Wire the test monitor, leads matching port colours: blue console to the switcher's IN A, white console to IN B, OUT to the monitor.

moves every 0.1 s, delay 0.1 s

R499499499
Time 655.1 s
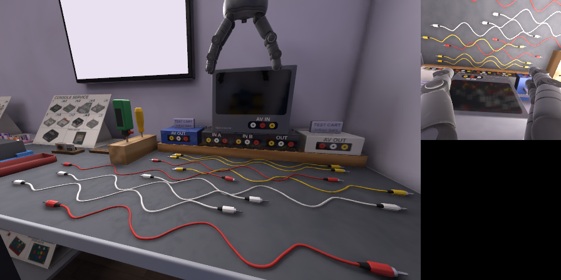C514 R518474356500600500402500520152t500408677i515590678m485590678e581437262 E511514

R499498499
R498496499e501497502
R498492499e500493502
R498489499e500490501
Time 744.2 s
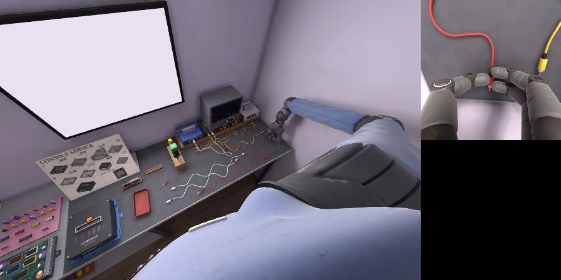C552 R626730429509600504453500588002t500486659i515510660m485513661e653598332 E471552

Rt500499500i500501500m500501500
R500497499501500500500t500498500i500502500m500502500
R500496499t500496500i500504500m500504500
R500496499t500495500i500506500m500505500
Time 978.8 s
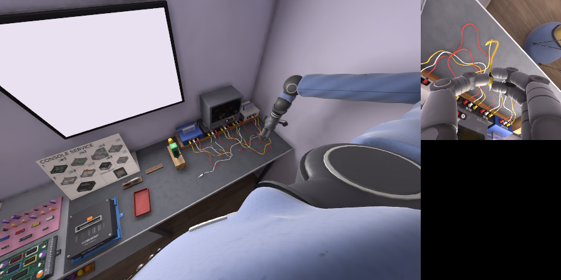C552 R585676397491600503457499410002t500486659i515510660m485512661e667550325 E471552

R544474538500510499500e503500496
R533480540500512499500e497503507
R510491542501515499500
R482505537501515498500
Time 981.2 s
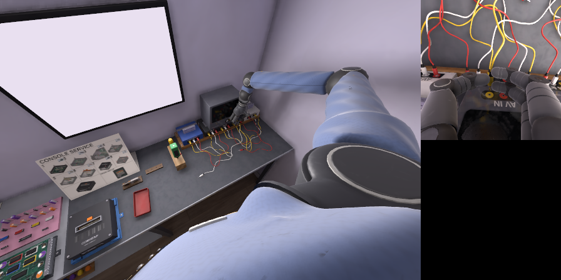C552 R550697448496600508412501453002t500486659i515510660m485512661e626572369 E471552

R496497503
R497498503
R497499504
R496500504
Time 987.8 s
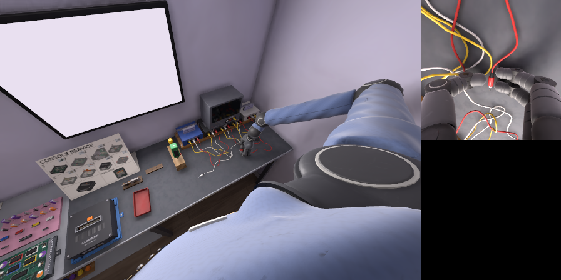C552 R558730402488598512514514402014t500481658i515517660m485518660e645575352 E471552

R500498497500502500500t500503500i500495500m500495500
Rt500503500i500495500m500495500
R500498499500501500500t500503500i500495500
R499499499500501500500t500499500i500495500m500501500
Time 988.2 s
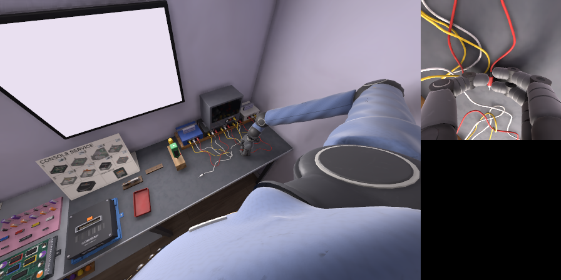C552 R558730401488598512512514402004t500485659i515511660m485512660e645575352 E471552

R499499499t500500499i500499500m500499499
Rt500507496i500495497m500493497
Rt500514492i500491494m500488494
Rt500519488i500487491m500484491
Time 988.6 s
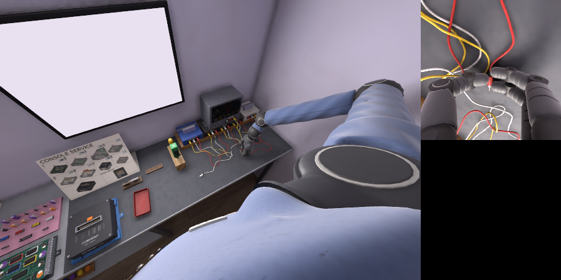C552 R558730401488599512511514402003t500485659i515508660m485511660e645575352 E471552

R500495499500501500500
R500490500i500486491
R499481501501502500500
R498471501501504500500
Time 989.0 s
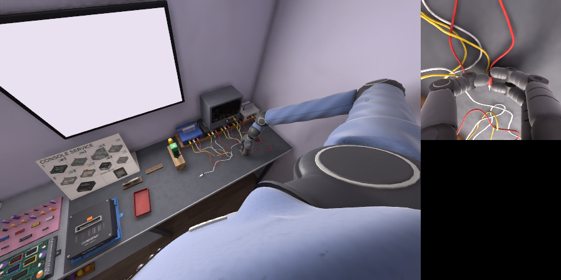C552 R558728401488599512510514401002t500485659i515509660m485512661e645574351 E471552

R498459500500509500500
R499448499500516500500
R500444497500523499500
R499445497500528499500
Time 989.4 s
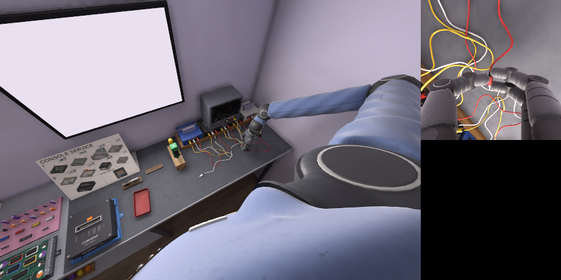C552 R558712402490598515496515401002t500485659i515509660m485512661e650568347 E471552

R496454504500531498500
R492466516501531498500e487497516
R487479532501531498500
R481489546500532498500
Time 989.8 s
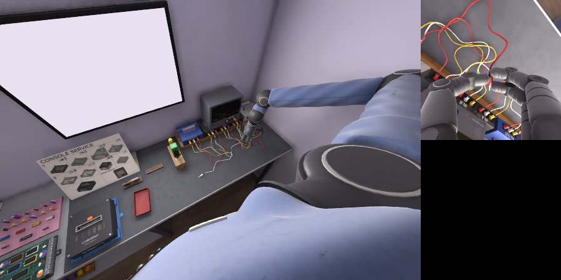C552 R557693405498598519455516412002t500485659i515509660m485512661e650564349 E471552

R478498553500531498500
R476502556501529499500
R478506551501524499500e454514535
R481511541501516498500e459512529
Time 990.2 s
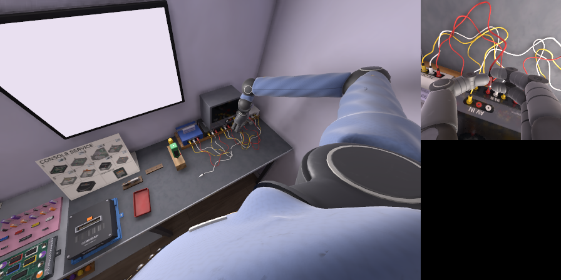C552 R549691427507598517421516441002t500485659i515509660m485512661e634569364 E471552

R485513531501510499500
R489511522501505499500
R494506513
R497502504
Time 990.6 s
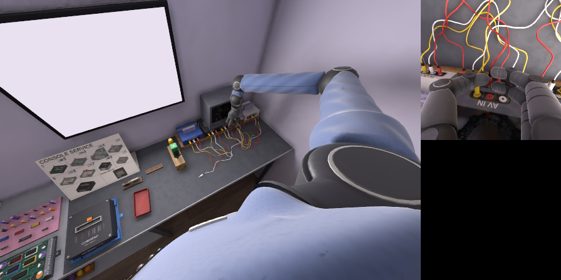C552 R543696441511598515412517456002t500485659i515509660m485512661e620574373 E471552

hold
R499498498501500500500
hold
R498499500
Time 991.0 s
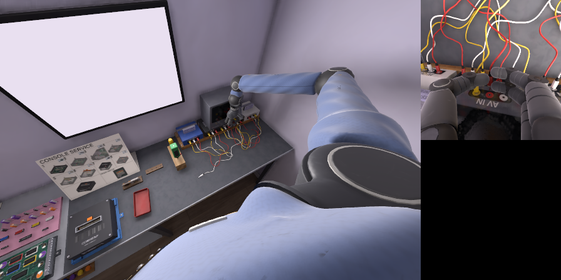C552 R543697443512598516412518456002t500485659i515509660m485512661e619574374 E471552

R497498502
R496498504
R496497504
R496498503
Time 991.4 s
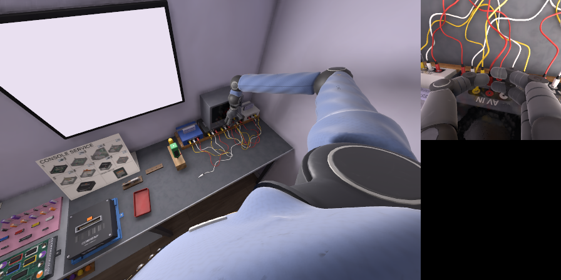C552 R542697444512598516412518456002t500485659i515509660m485512661e617575375 E471552

R497499503
R497500504
R498499504
R497498504
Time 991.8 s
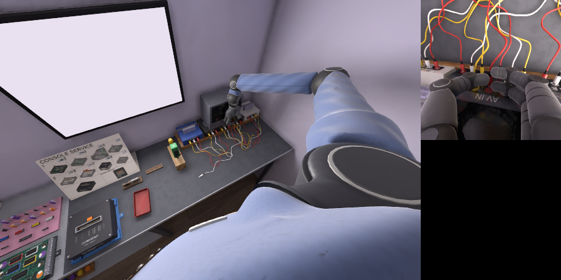C552 R541698447512598516412518456002t500485659i515509660m485512661e616575376 E471552

R495498506
R494498508
R494497509
R494497509
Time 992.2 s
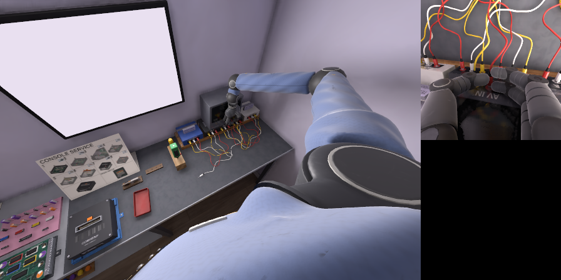C552 R539698449512598516412518456002t500486659i515509661m485512661e614576377 E471552

hold
hold
R499497500
R501497495
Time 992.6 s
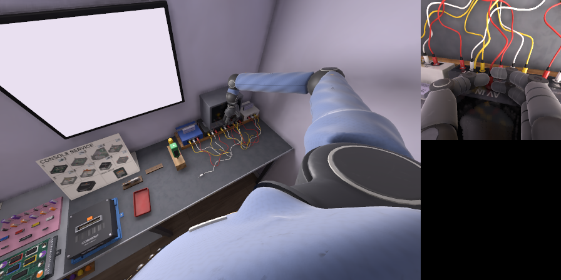C552 R539698450512598517413518455002t500486659i515509660m485512661e612576378 E471552

R501497494
hold
R500497496
hold
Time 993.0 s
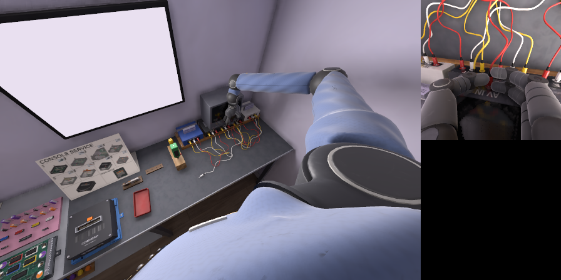C552 R540698448512598517412518456002t500486659i515509660m485511661e615575376 E471552

Rt500517489i500487492m500485492
R500497497500501500500t500508496i500494497m500493497
R500497497501501501500t500499500i500501500m500501500
R500498498t500498500i500502500m500502500
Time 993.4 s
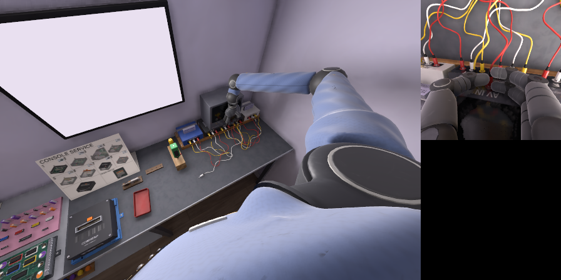C552 R540697448512598517412518456002t500486660i515509661m485511661e615575376 E471552

R500498498499500500500t500496500i500503500m500503500
R499498498499500499500t500495500i500505500m500505500
R499498499t500494499i500509499m500507499
Rt500497499m500505499
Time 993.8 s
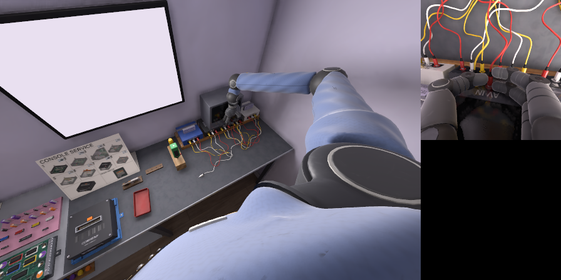C552 R539697448511598517412518456008t500482660i515511661m485514661e614575376 E471552

hold
Ri500502500
Rt500501500
hold
R500498498
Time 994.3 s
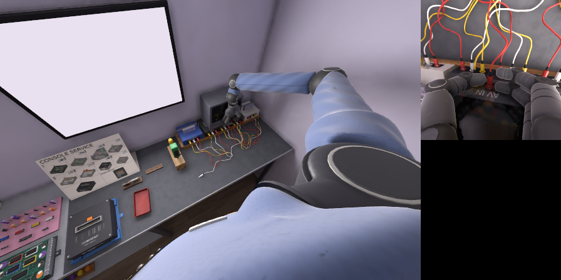C552 R540697448512598517412518456016t500480659i515519660m485519660e614575376 E471552

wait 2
R499491496
R499485493
R500479484500497500500e510490496
R502477472499492500500e519486491
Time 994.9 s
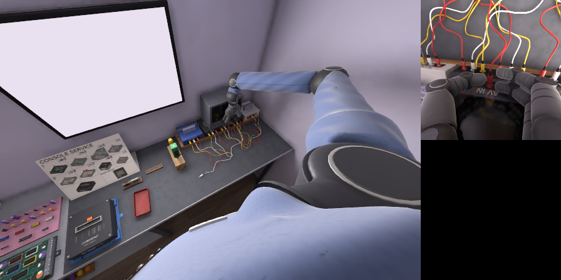C552 R540694447512598517412518456016t500480659i515519660m485519660e616574376 E471552

R504481457498486501500
R502488446497481501500
R491498441496478501500
R477506442496476501500
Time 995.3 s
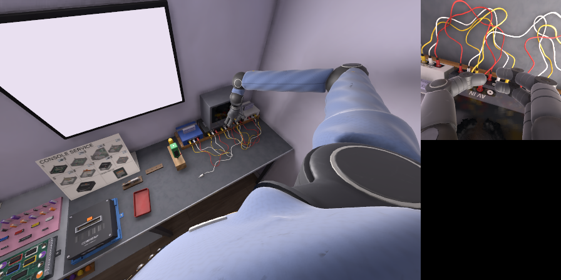C552 R541687430508598517422516440016t500480659i515519660m485519660e627569369 E471552

R467512446496476501500
R461514448496476501500e490508506
R460514450496476501500
R461514449496476501500
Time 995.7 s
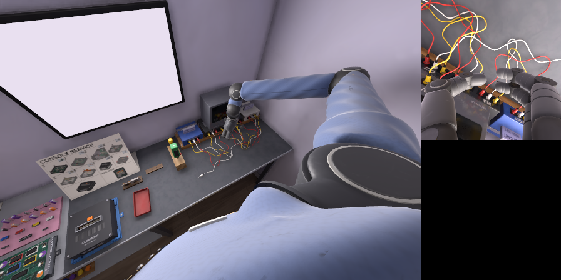C552 R527692407501599514448513415016t500480659i515519660m485519660e626572370 E471552

R461515449496477502500
R462515449497477502500
R461514449497476501500e476518511
R461514450496477501500e470516513
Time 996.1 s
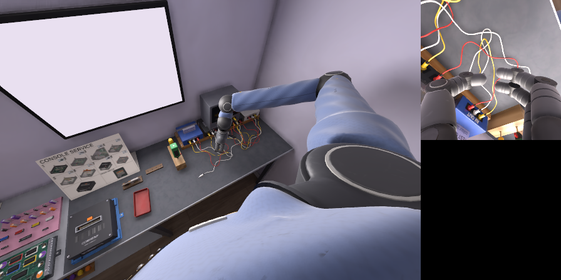C552 R510699386495599509481508402016t500480659i515519660m485519660e617579374 E471552

R460514450496477501500
R461515450497476502500
R463519453497476502500
R466524456497478501500
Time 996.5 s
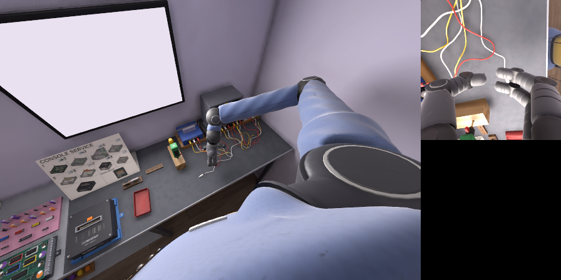C552 R494705364492600502517504401016t500480659i515519660m485519660e602588380 E471552

R476530469497481501500e474522503
R488534483498486501500
R496529493499491501500
R499521497499495501500
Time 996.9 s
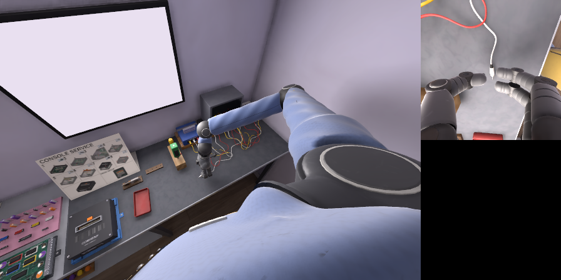C552 R483718351492600496544500410016t500480659i515519660m485519660e590598382 E471552

R500509500
R500502499500499501500
hold
hold
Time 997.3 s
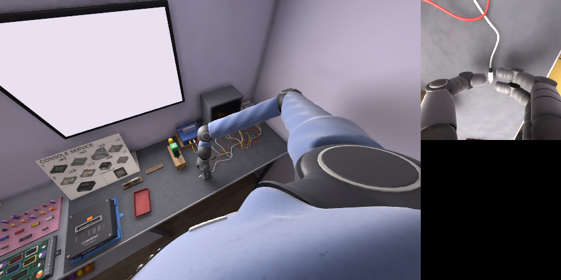C552 R482725350491599495549500413016t500480659i515519660m485519660e589601381 E471552

R500500499500498500500
R500502499500496500500
R499503498501495500500
R499504498501495500500
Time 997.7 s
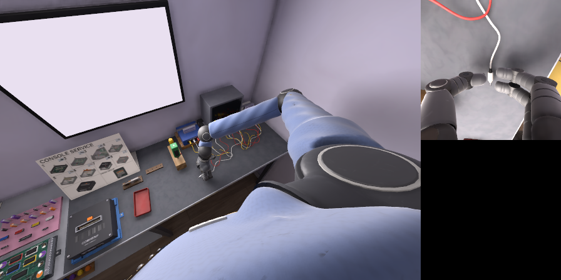C552 R483725351491599494552500414016t500480659i515519660m485519660e589601381 E471552

R499505499
R500506499500499500500
R500505499
R500505499
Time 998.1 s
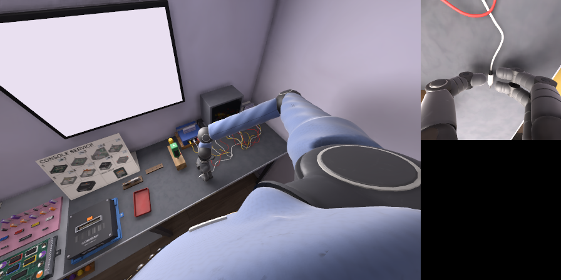C552 R482728350491599494556500417016t500480659i515519660m485519660e588602381 E471552

R500504498
R500503498
hold
hold
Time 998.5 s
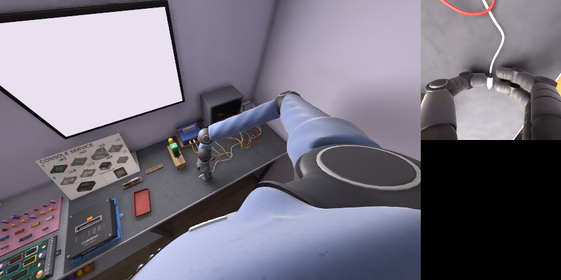C552 R483730350491599494556500417016t500480659i515519660m485519660e588604380 E471552

R499499499
Ri500500501
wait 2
R500498499t500505500i500495501m500495500
R499497498500501500500i500495500
R499497498500502500500t500505500i500495500m500495500
Rt500504500i500494500m500495500
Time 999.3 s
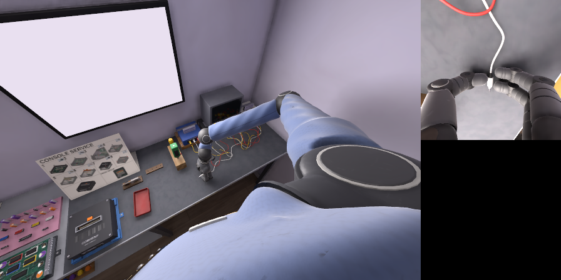C552 R482730350491599494555500417010t500483659i515515661m485516660e588604380 E471552

R500498499500502500500t500503500i500495500m500495500
Rt500504500i500495500m500495500
Rt500502498i500498498m500497498
Rt500509493i500493495m500492494
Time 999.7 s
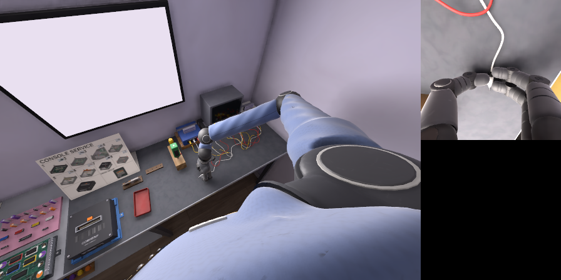C552 R482730350491599494553500415003t500486660i515510661m485512661e589604380 E471552

Rt500515489i500489492m500487491
Rt500517488i500487492m500485491
R500498499i500486492m500484491
R500493499t500517488
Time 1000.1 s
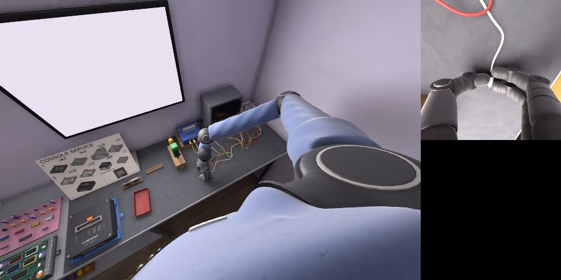C552 R482730350491599494553500415002t500486659i515510660m485513661e589604380 E471552

R500486500501501500500
R501476502501502500500e505485504
R502466503500503500500
R505453503500505499500
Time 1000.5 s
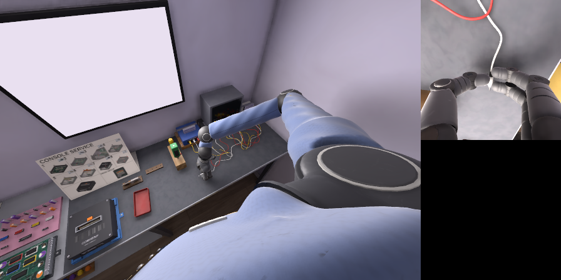C552 R483724351491599495552501414002t500486659i515510660m485513661e590600381 E471552

R511448500501508499500
R526454492502514499500
R542467484502521499500
R554482482503526498500e549483483
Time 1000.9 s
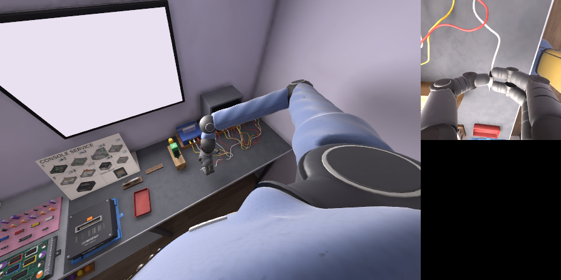C552 R489705351490600498540502408002t500486659i515510660m485513661e598590381 E471552

R560493487503527498500e553484476
R559493503503526498500e560481471
R555489520502524499500e560474467
R551486532502522499500e556469467
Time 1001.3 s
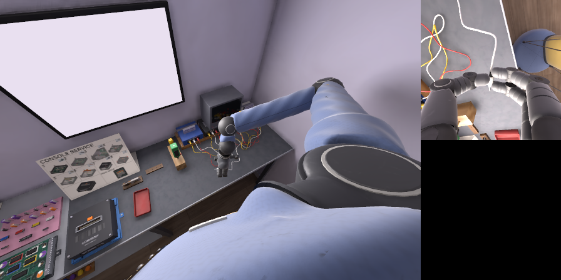C552 R513699348493600506502506400002t500486659i515510660m485513661e619583372 E471552

R547485538502520499500
R543484542503520498500
R537485546503520498500
R524489554503521499500
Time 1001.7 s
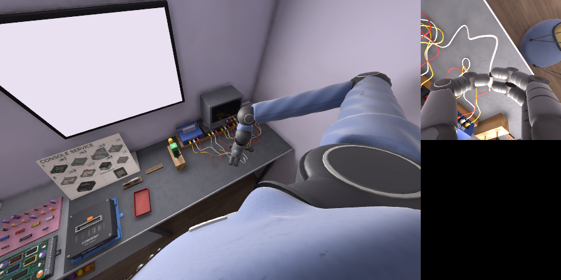C552 R535693364496599511470509405002t500486659i515510660m485513661e639571358 E471552

R511493560503521499500
R499496562503520498500e486499515
R491497564503520498500e477502522
R489498564503520498500e472505524
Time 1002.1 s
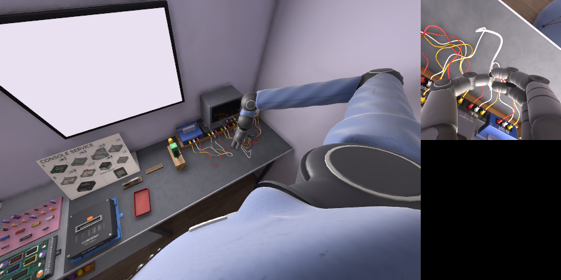C552 R541690390501599514442512419002t500486659i515510660m485513661e640568359 E471552

R488499563503520499500e471507523
R490501560504518499500e470507522
R490504558504516499500m500483490e468507522
R491509550503512499500
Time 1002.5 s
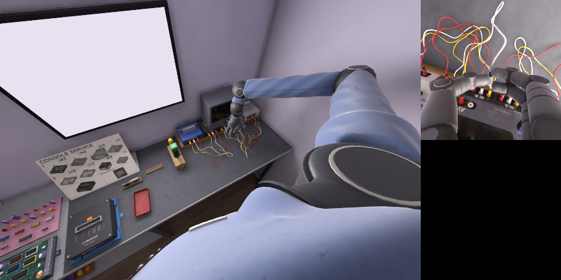C552 R538691418507599516422515440002t500486659i515510660m485513661e628570368 E471552

R493513541502508499500
R495512528502505499500
R496509518502503500500
R498504507502501500500
